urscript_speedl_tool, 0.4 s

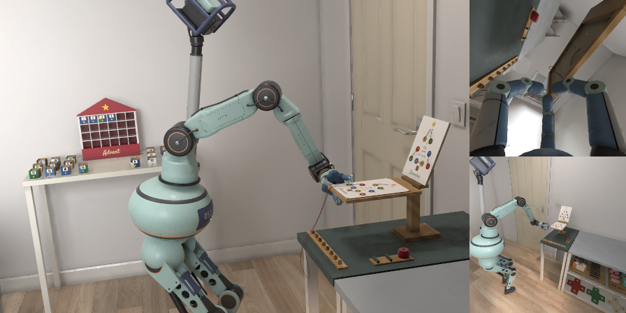R 322 578 1775, 14 4 -99, 1 -100 -4, 14, tips 0 -15 133, 13 7 133, -13 8 133. Base. Camera 1517, -2 24 97, 100 7 0

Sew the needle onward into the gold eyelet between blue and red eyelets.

speedl(in_tool([0.000, 0.140, -0.011, 0.88, -0.01, -0.02]), a=5)
rq_move(229)
set_thumb([0.000, 0.000, 0.000])
set_index([0.000, 0.000, 0.000])
set_middle([0.000, 0.000, 0.000])
set_base([0.000, 0.000, 0.000])
